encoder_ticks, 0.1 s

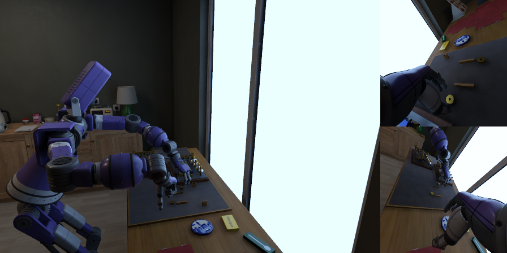R joints 116 82 -88 83 122 -71 -63, 471 -430 205, 0 0 -100, 54 84 0, 47, tips 15 4 124, 15 89 126, 7 43 74, -10 40 66. L joints 113 11 -115 59 106 -29 -9, 632 -39 57, 0 0 -100, -62 78 0, 40, tips 15 -19 124, 24 -74 125, 6 -75 125, -10 -41 66. Torso joints 418. Base. Camera 341 -1270 748, 26 93 -27, 96 -27 0
3362,2985,1044,2989,3433,1242,1337,47,15,4,124,15,89,126,7,43,74,-10,40,66,3332,2174,740,2722,3255,1717,1946,40,15,-19,124,24,-74,125,6,-75,125,-10,-41,66,418,0,0,2048

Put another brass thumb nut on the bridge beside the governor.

3362,2985,1044,2988,3434,1242,1336,47,15,5,124,15,90,126,7,43,74,-10,40,66,3333,2173,732,2725,3247,1726,1959,40,15,-19,125,24,-74,125,6,-75,125,-10,-41,66,418,0,0,2048
